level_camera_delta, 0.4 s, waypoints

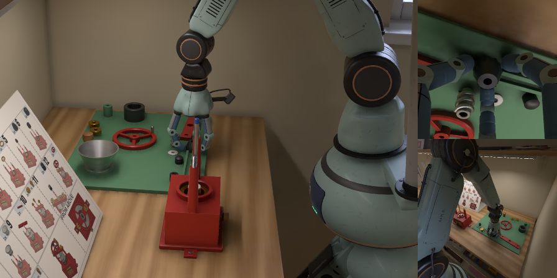R -11 667 1337, 0 100 -1, -24 -1 -97, 35, tips 0 -25 147, 22 13 147, -23 13 147. Base. Camera 692, 2 44 90, 100 -4 0

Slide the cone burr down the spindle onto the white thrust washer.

R500500500500500500479t500509498i491495496m509495496 B500500500
